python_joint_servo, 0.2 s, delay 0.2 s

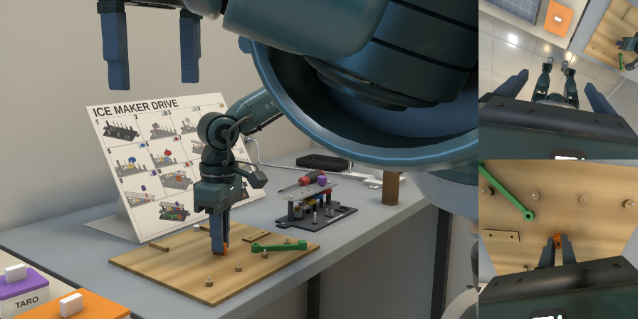R joints 85 45 -113 95 -97 64 45, 461 -232 880, 0 0 -100, -13 99 0, 14. L joints 112 29 -84 112 -65 98 -94, 346 65 1199, 0 0 -100, 0 -100 0, 110. Torso joints 475. Base. Camera -16 507 1226, 50 -84 -21, -86 -51 -1
right.servo_j([1.482, 0.778, -1.970, 1.656, -1.684, 1.120, 0.785])
right.gripper.move(0.014)
left.servo_j([1.960, 0.499, -1.461, 1.958, -1.138, 1.706, -1.633])
left.gripper.move(0.110)
torso.move(0.475)
base.move(0.000, 0.000, 0.000)

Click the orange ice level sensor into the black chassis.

right.servo_j([1.492, 0.784, -1.965, 1.666, -1.679, 1.132, 0.785])
right.gripper.move(0.000)
